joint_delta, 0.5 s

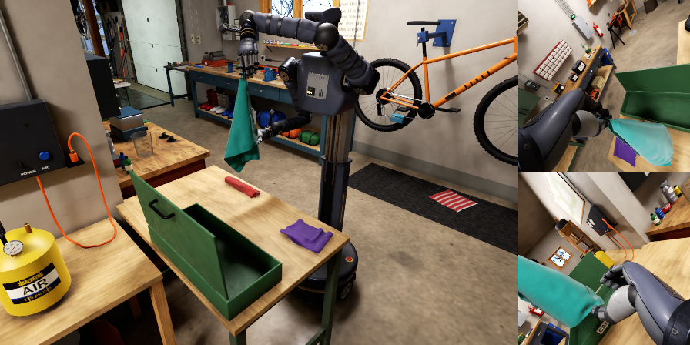R joints -30 1 -11 126 -35 -13 117, 446 -129 350, 76 64 -9, 64 -77 0, 46, tips 15 16 124, 21 77 125, 4 78 125, -13 79 122, -27 80 110. L joints 127 -3 -99 62 86 -109 98, 578 -1 703, 6 6 -100, -71 -70 -9, 0, tips 15 -47 123, 24 -55 127, 3 -45 124, -12 -47 122, -28 -49 109. Torso joints 932. Base. Camera 1371 953 926, -59 -66 -46, -74 68 -2

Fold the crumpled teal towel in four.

R500500500500500500500501t500500500i500500500m500500500r500500500l500500500 Lt504473485i495524489m502506497r500499500l500500500 B500500500
